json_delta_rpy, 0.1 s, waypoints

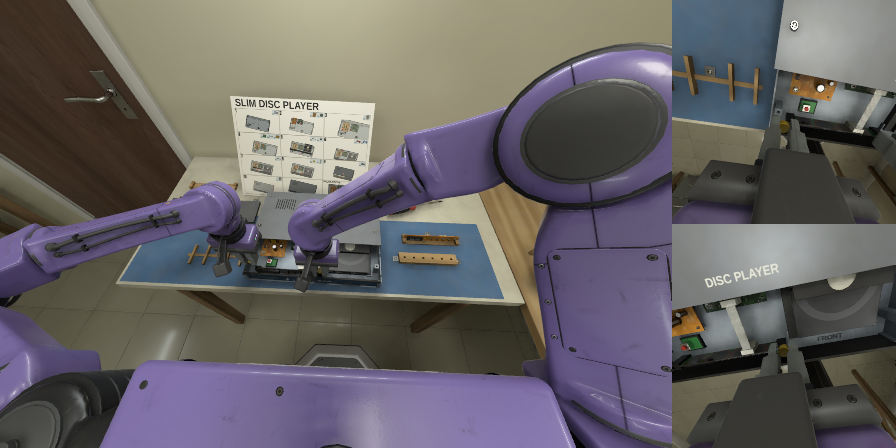R 352 52 44, 0 -1 -100, -3 -100 1, 14. L 366 232 69, 0 0 -100, -3 -100 0, 14. Base. Head 2 55. Camera 120 2 589, 57 2 -82, 4 -100 0

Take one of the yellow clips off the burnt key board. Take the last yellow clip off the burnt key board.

{"right": {"position": {"x": 0.1, "y": 0.1, "z": -3.1}, "rotation": {"roll": 0.1, "pitch": 0.2, "yaw": -0.1}, "grip": 0.00}, "left": {"position": {"x": 10.3, "y": 9.2, "z": -6.8}, "rotation": {"roll": 0.1, "pitch": -0.1, "yaw": -0.9}, "grip": 0.00}, "base": {"forward": 0.0, "left": -0.1, "turn_left": 0.0}, "head": {"pan": -0.2, "tilt": 0.0}}
